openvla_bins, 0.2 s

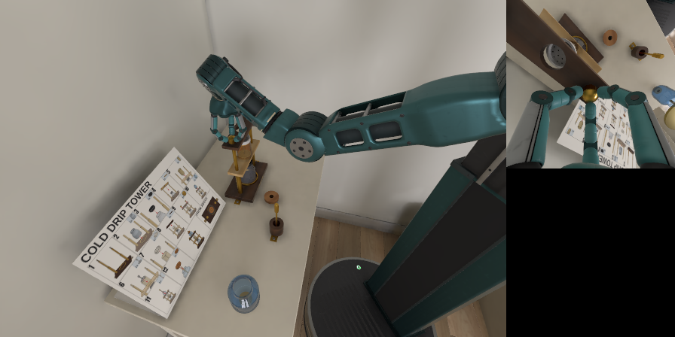R -71 -105 761, 7 72 70, -6 70 -71, 25, tips 0 -23 152, 18 10 151, -16 9 152. Base. Camera 1474, -7 -71 -70

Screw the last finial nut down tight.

128 120 114 133 123 131 53 128 126 128 131 129 128 125 129 128 128 128 128
